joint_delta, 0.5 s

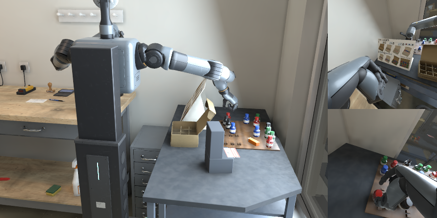R joints 13 76 -25 68 -126 60 -75, 520 -613 99, 34 16 -93, -14 -97 -22, 21, tips 17 20 124, 26 72 125, 6 44 75, -13 40 66. L joints 52 47 -34 136 74 -86 54, 420 -18 396, -26 -19 -95, -78 62 9, 0, tips 24 -44 80, 23 -47 124, 6 -44 75, -13 -40 67. Torso joints 773. Base. Camera -1327 -502 723, 93 16 -33, 17 -99 0

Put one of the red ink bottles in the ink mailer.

R509465481468481479500492t500505500i500494500m500500499r500500500 L500500500501500500500500t500500500i500500500m500500500r500500500 B500500500
